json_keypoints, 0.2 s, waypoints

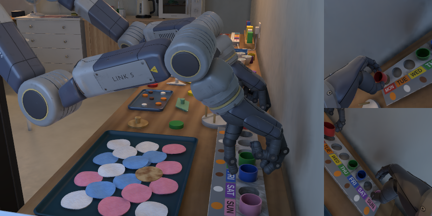R 679 -254 83, 0 0 -100, 94 35 0, 44, tips 15 17 125, 24 76 125, 7 76 125, -10 40 66, -21 39 60. L 674 12 74, 0 1 -100, -100 -1 0, 29, tips 16 -25 124, 24 -68 125, 6 -69 125, -10 -42 56, -22 -41 51. Base. Camera 646 -797 384, -21 91 -35, 97 22 -1
{"right": {"points": [678.1, -254.1, 202.6, 648.4, -265.6, 82.5, 708.7, -243.0, 82.7], "thumb": [14.7, 16.9, 124.7], "index": [23.9, 76.3, 125.3], "middle": [6.7, 76.3, 125.1], "ring": [-9.7, 40.3, 66.1], "little": [-21.3, 38.7, 59.6]}, "left": {"points": [674.4, 11.5, 193.6, 649.5, 12.2, 73.7, 698.2, 12.5, 73.5], "thumb": [15.6, -25.0, 124.1], "index": [23.8, -68.1, 125.4], "middle": [6.5, -69.3, 125.0], "ring": [-9.9, -42.4, 56.2], "little": [-21.6, -41.4, 50.9]}, "base": [0.0, 0.0, 0.000]}

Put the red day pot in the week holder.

{"right": {"points": [678.0, -253.7, 202.8, 648.2, -265.3, 82.7, 708.6, -242.7, 82.9], "thumb": [14.8, 17.0, 124.8], "index": [23.9, 76.4, 125.2], "middle": [6.8, 76.2, 125.2], "ring": [-9.7, 40.4, 65.6], "little": [-20.7, 39.3, 59.8]}, "left": {"points": [676.2, 10.7, 185.5, 659.5, 10.8, 65.5, 693.3, 11.0, 65.5], "thumb": [16.3, -36.4, 121.4], "index": [22.8, -61.9, 124.1], "middle": [6.4, -63.5, 123.1], "ring": [-10.2, -41.8, 56.5], "little": [-21.3, -41.4, 50.9]}}
